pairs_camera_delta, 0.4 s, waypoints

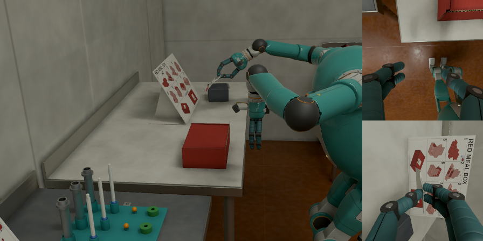R 197 -228 2133, -78 56 26, -62 -75 -23, 0, tips 0 -7 145, 12 8 146, -12 7 146. L 264 69 1497, 5 94 34, 25 -35 90, 68, tips 0 43 145, 12 -42 147, -12 -42 146. Base. Camera 1548, -5 -93 -35

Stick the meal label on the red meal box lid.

R: position x=-40 y=+37 z=-93 rotation rx=-0.3 ry=-2.7 rz=-0.8 thumb thumb_x=+0 thumb_y=+4 thumb_z=-2 index index_x=+0 index_y=-4 index_z=-2 middle middle_x=+0 middle_y=-4 middle_z=-1 | L: position x=+0 y=-1 z=+0 grip=+1 thumb thumb_x=+0 thumb_y=+0 thumb_z=+0 index index_x=+0 index_y=+0 index_z=+0 middle middle_x=+0 middle_y=+0 middle_z=+0
